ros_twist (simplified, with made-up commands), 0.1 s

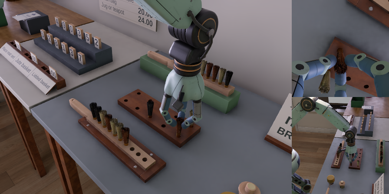R 471 -256 74, 0 0 -100, 43 90 0, 16, tips 0 -15 147, 14 8 147, -14 8 147. Base. Camera -12 -342 507, 75 28 -60, 36 -93 1

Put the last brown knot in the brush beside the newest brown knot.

twist: {linear: {x: -0.073, y: 0.081, z: 0.086}, angular: {x: 0.00, y: 0.00, z: 0.00}}
gripper: {position: 0.000}
thumb: {thumb_x: 0.000, thumb_y: 0.012, thumb_z: -0.010}
index: {index_x: -0.031, index_y: -0.011, index_z: -0.019}
middle: {middle_x: 0.022, middle_y: -0.011, middle_z: -0.019}
cmd_vel: {linear: {x: 0.000, y: 0.000}, angular: {z: 0.00}}
